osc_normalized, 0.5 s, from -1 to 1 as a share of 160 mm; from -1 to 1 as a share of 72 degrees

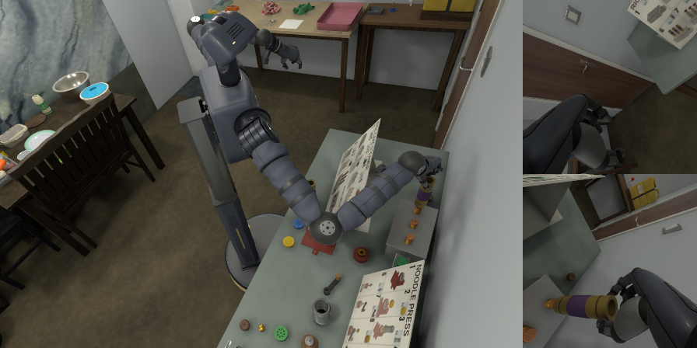R 585 -411 1090, 36 -30 -88, 64 76 0, 21, tips 15 21 124, 15 70 125, 7 45 63, -10 43 56, -22 41 51. L 399 399 1172, 22 36 -91, -85 53 0, 32, tips 15 -15 124, 15 -79 126, 6 -43 74, -10 -41 66, -22 -39 59. Base. Camera -28 -922 1963, 8 67 -74, 95 -28 -15

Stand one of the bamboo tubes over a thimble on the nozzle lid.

[0.014, -0.012, -0.171, 0.000, 0.000, 0.000, 0.87, 0.000, 0.000, 0.000, 0.000, 0.000, 0.000, 0.000, 0.000, 0.000, 0.000, 0.000, 0.000, 0.000, 0.000, 0.000, 0.000, 0.000, 0.000, 0.000, 0.000, 0.000, 0.34, 0.000, 0.000, 0.000, 0.000, 0.000, 0.000, 0.000, 0.000, 0.000, 0.000, 0.000, 0.000, 0.000, 0.000, 0.000, 0.000, 0.000, 0.000]
